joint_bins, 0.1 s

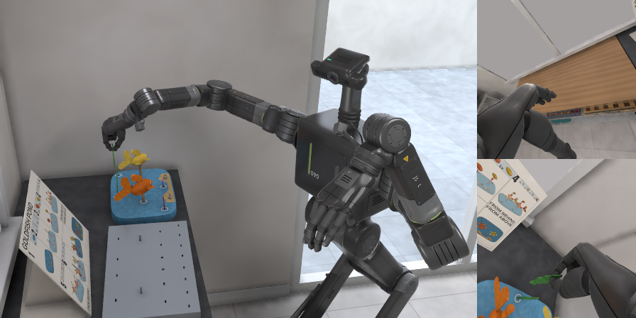R joints 112 77 -101 87 57 -72 37, 499 -599 273, -3 -27 -96, 88 -47 11, 0, tips 15 41 124, 16 55 125, 7 45 63, -10 42 56, -22 42 51. L joints 98 54 -36 90 71 -116 23, 454 379 483, 0 0 -100, -100 0 0, 96, tips 15 12 123, 21 -106 124, 4 -106 125, -13 -107 122, -28 -104 102. Torso joints 302. Base. Camera 1133 974 1089, -53 -71 -46, -81 59 3

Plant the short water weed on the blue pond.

126 134 130 121 131 135 116 0 128 128 128 128 128 128 128 128 128 128 128 128 128 128 128 128 128 128 128 128 128 128 255 128 128 128 128 128 128 128 128 128 128 128 128 128 128 128 128 128 128 128
